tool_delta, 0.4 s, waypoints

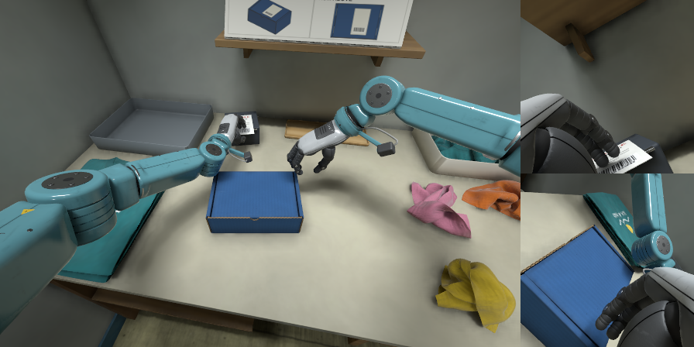R 121 397 385, 0 99 10, -100 0 0, 27, tips 15 26 124, 21 68 125, 4 69 125. L -59 445 604, 32 70 64, 9 65 -76, 25, tips 15 -26 124, 21 -67 125, 4 -67 125. Base. Head 0 47. Camera 1327, 0 73 68, 100 0 0

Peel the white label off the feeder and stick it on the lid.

R501499501500500500502t500498501i500501500m500501500 L501500500500499501489t500495500i500507500m500507500 B500500500 E500498
